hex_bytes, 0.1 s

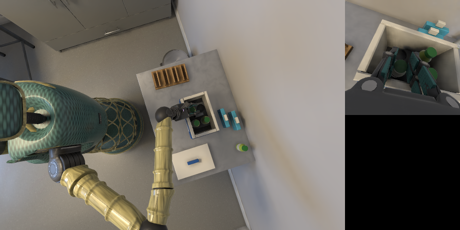R 108 1027 117, 67 71 21, 30 0 -95, 31. Base. Camera 1154, -1 100 8, 100 1 0

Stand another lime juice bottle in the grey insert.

800800800806804807A24800800800
